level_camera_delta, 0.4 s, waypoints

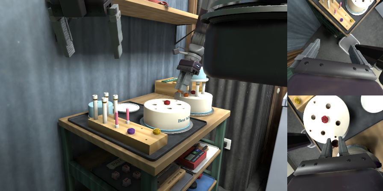R 164 177 834, -36 91 -20, -47 1 88, 23. L -104 11 411, 6 91 42, 99 0 -14, 94. Base. Camera 323, 0 25 97, 100 -2 0

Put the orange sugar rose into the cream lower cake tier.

R497501499500500500497 L500500500 B500500500
